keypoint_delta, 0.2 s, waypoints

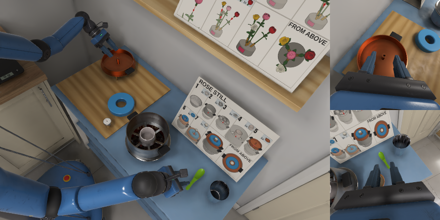R 124 865 261, 62 72 30, 43 0 -90, 30. L -233 925 991, 65 70 -28, -39 0 -92, 50. Base. Camera 1050, 5 83 55, 100 -6 0

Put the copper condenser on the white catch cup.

R500500499 L502505499501501500500501500 B500500500
